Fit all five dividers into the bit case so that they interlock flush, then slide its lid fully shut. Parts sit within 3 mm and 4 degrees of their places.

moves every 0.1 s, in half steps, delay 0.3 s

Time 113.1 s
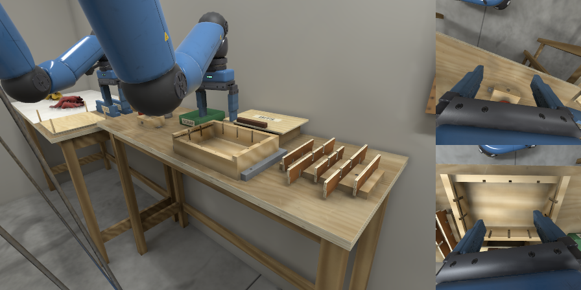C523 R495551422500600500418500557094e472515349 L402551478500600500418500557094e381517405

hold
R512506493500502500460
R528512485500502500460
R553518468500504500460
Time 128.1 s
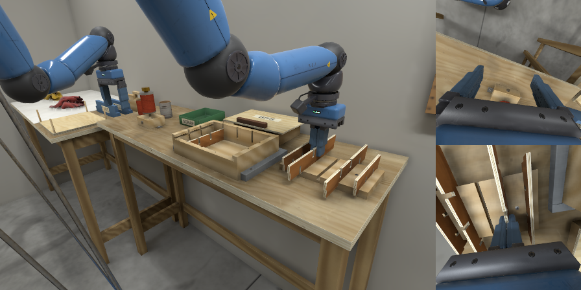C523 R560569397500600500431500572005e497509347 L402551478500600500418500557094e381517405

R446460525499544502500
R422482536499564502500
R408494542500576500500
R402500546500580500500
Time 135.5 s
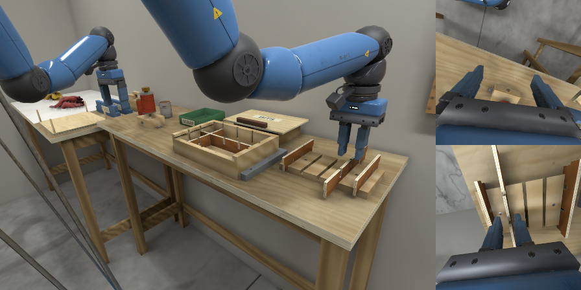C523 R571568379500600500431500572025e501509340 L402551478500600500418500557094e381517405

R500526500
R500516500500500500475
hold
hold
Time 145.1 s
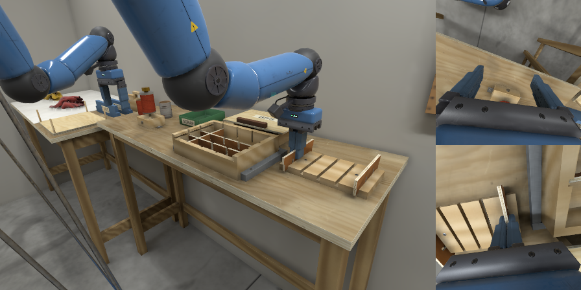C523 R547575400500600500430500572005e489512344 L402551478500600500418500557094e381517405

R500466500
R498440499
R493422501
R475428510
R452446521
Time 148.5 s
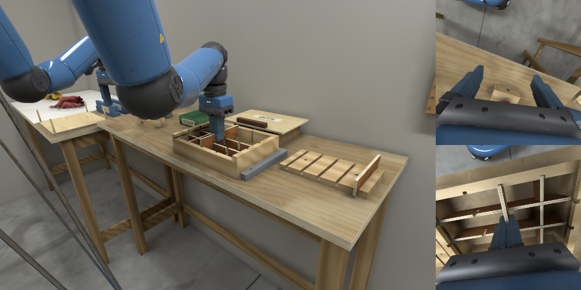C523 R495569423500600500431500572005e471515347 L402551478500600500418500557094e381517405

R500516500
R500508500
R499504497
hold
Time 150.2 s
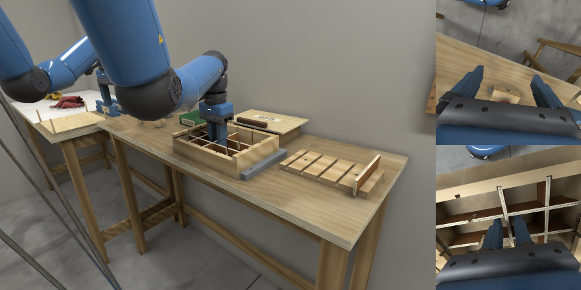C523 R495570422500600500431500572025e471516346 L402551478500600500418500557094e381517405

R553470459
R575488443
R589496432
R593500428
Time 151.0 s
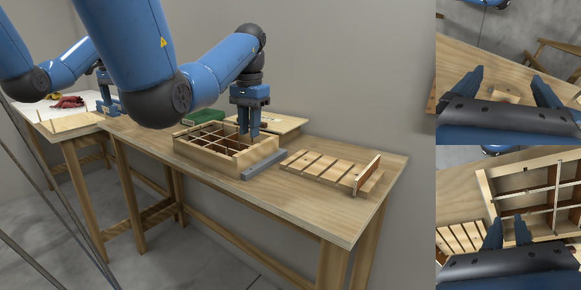C523 R524560400500600501431499572025e476517338 L402551478500600500418500557094e381517405

R597500429
R598500428
R595500429
R594498430
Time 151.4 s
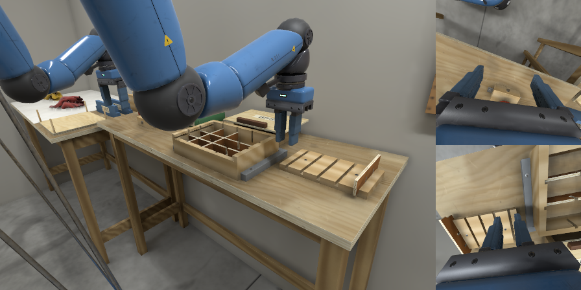C523 R543560386500600501431499572025e483516336 L402551478500600500418500557094e381517405

R591500433
R574506445
R553514459
R532522476
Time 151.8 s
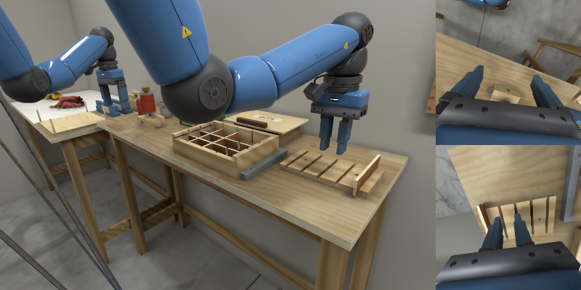C523 R565560369500600501431499572025e493513334 L402551478500600500418500557094e381517405

R513526491
R504518500
R500510500
hold
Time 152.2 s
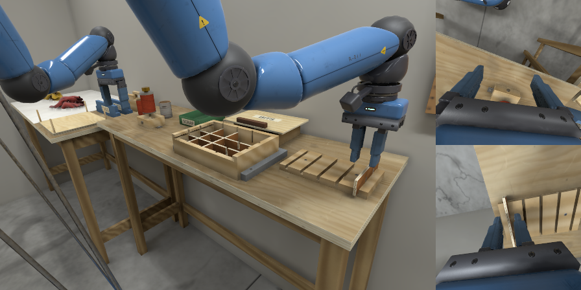C523 R571564365500600500431500572025e498512334 L402551478500600500418500557094e381517405

hold
hold
R502512501
R501524503
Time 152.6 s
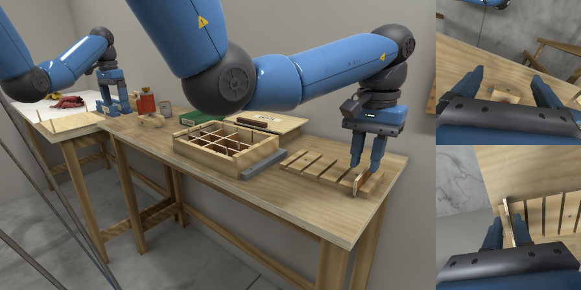C523 R571566365500600500431500572025e498512334 L402551478500600500418500557094e381517405

R499532502
R500536500
R500528500
R500514500500500500475
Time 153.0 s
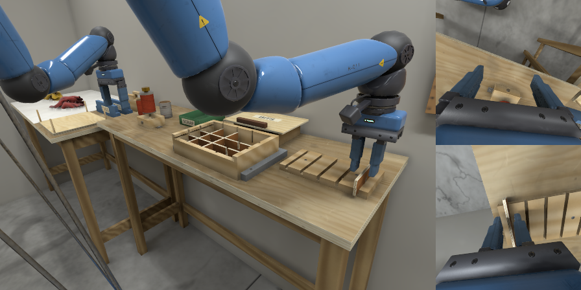C523 R571570365500600500431500572025e498512334 L402551478500600500418500557094e381517405

R500506500
hold
hold
hold
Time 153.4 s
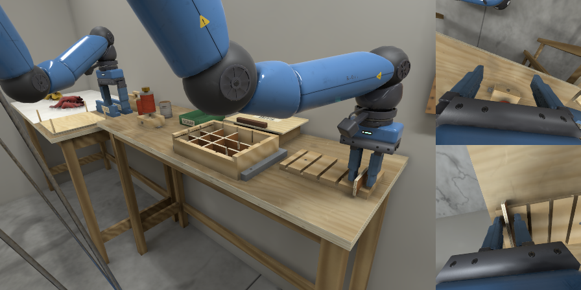C523 R572575365500600500431500572025e498512334 L402551478500600500418500557094e381517405

hold
R498496499
R498484499
R500466500
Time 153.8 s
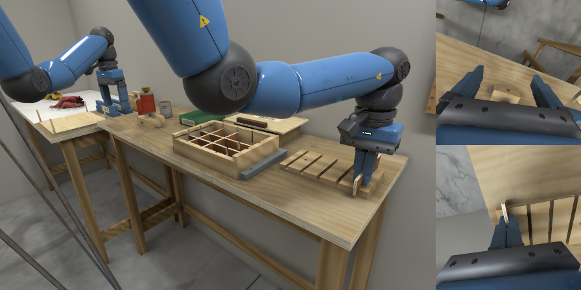C523 R572575365500600500431500572005e498512334 L402551478500600500418500557094e381517405

R500440500
R497422501500496500500
R488428512500478500500
R473446527499458502500
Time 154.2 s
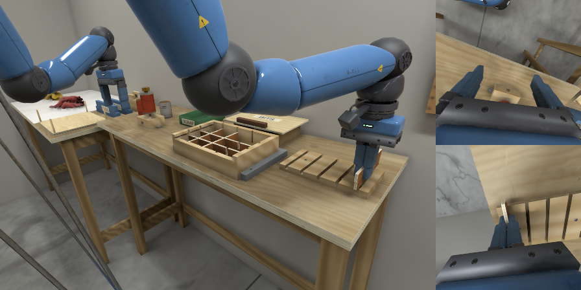C523 R571565365500600500431500572005e498512334 L402551478500600500418500557094e381517405

R457470541499434502500
R444490555500412500500
R437500560500402500500
R434500561500400500500
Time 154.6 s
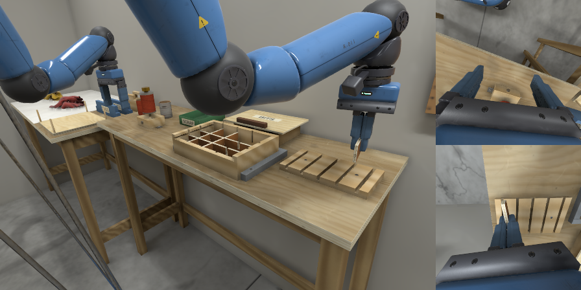C523 R564555372500600500408500539005e496512336 L402551478500600500418500557094e381517405

R434498561502398501500
R434500561502396501500
R436500562500396500500
R436500562500398500500
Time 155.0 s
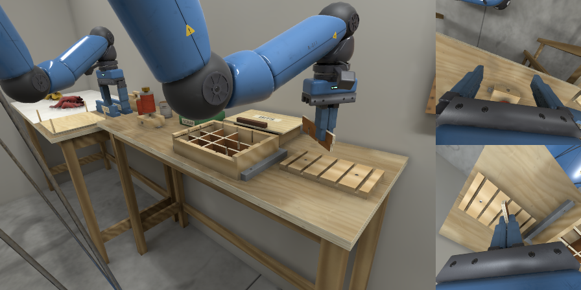C523 R552555384500600500404500473005e489514338 L402551478500600500418500557094e381517405

R435500564500398500500
R435500564500398500500
R434500561501398503500
R435498560501398503500
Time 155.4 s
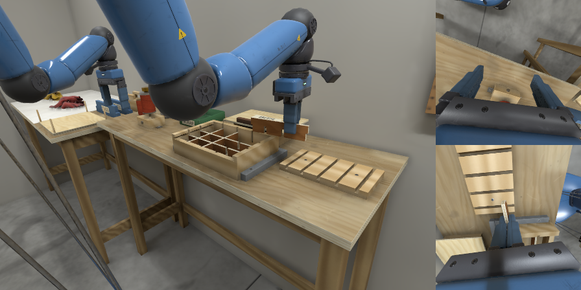C523 R537555398501600500452500412005e484515342 L402551478500600500418500557094e381517405

R437498560500400500500
R440500560500404500500
R450504547502420501500
R463508535502440501500
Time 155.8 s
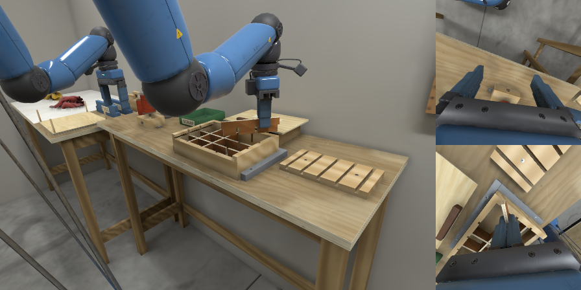C523 R523555412500600499528499404005e480514347 L402551478500600500418500557094e381517405

R479512521502466501500
R492516507500486500500
R497512501
R500506500
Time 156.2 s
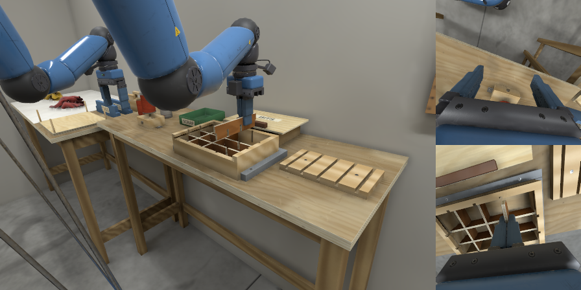C523 R514557420500600500569500427005e478513350 L402551478500600500418500557094e381517405

hold
hold
hold
R500502500
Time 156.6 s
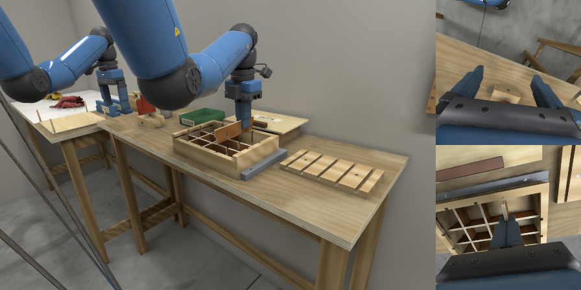C523 R514559421500600500569500428005e478513350 L402551478500600500418500557094e381517405

R499508497
R499512497
R500516500
R500518500
R500520500
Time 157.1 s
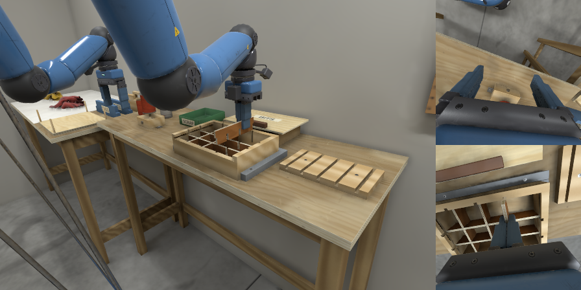C523 R514560420500600500569500428005e478513350 L402551478500600500418500557094e381517405

R500520500
R500520500
R499522497
R501524498
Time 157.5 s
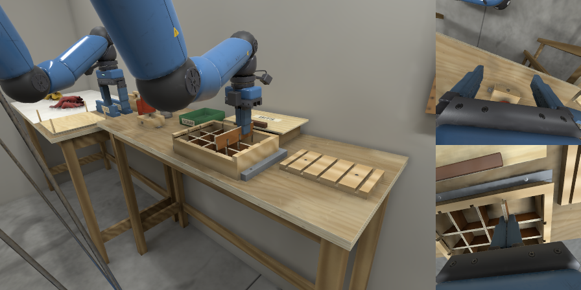C523 R514564420500600500569500428005e478513350 L402551478500600500418500557094e381517405

R500524500
R500522500
R500522500
R500520500
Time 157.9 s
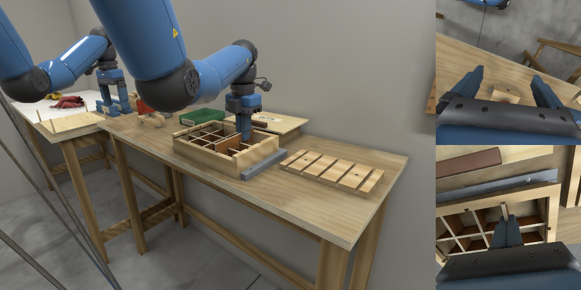C523 R514570420500600500569500428005e478514349 L402551478500600500418500557094e381517405

R500514500
R500508500
hold
hold
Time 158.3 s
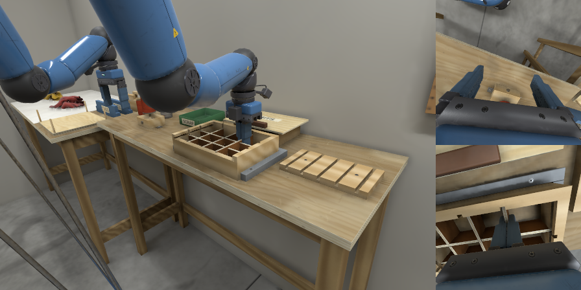C523 R514574420500600500569500428005e478514349 L402551478500600500418500557094e381517405

R500502500502498501520
hold
R498502499501500498500
hold
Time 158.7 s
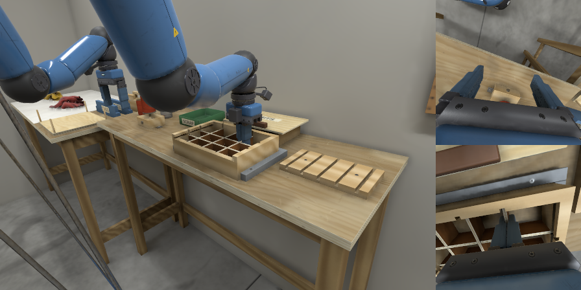C523 R514574420499600500569500428005e478513350 L402551478500600500418500557094e381517405

hold
R500500500
R500496500500500500511
R500482500
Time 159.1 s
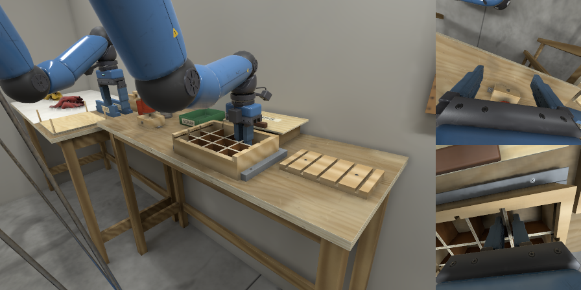C523 R514575420500600500569500428025e478514349 L402551478500600500418500557094e381517405

R500462500
R502438501500502500500
R503426504500508500500
R504442515500528500500
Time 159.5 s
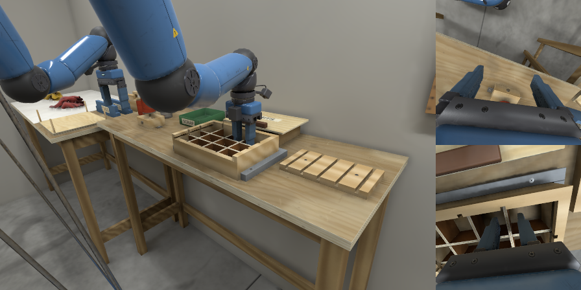C523 R514569420500600500569500428036e478514349 L402551478500600500418500557094e381517405

R508468529500550500500
R515486543500572500500
R519496552500588500500
R519500556500596500500
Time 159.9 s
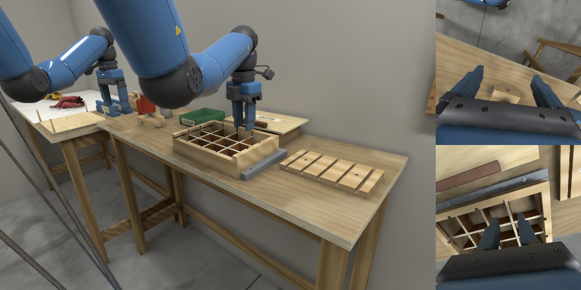C523 R515559424500600500553500415036e479512353 L402551478500600500418500557094e381517405

R519498556500598500500
R518498554500596500500
R517498551502592501500
R513498542502576501500
